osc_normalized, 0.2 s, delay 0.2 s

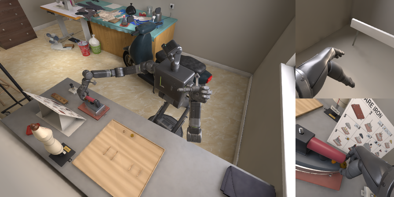R 576 -519 105, -2 1 -100, 99 11 -2, 15, tips 14 26 124, 16 67 125, 7 45 70, -10 42 62, -21 41 56. L 411 309 663, 84 -32 44, 0 -81 -59, 96, tips 15 12 123, 21 -106 124, 4 -106 125, -13 -107 122, -28 -104 102. Base. Camera 871 462 1088, -51 -44 -74, -67 74 3

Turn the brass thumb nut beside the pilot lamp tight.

[0.000, 0.000, 0.000, 0.000, 0.000, 0.000, 0.87, -0.036, 0.040, 0.001, 0.041, -0.031, 0.001, 0.000, 0.000, 0.000, 0.000, 0.000, 0.000, 0.000, 0.000, 0.000, 0.000, 0.000, 0.000, 0.000, 0.000, 0.000, -1.00, 0.000, 0.000, 0.000, 0.000, 0.000, 0.000, 0.000, 0.000, 0.000, 0.000, 0.000, 0.000, 0.000, 0.000, 0.000, 0.000, 0.000, 0.000]
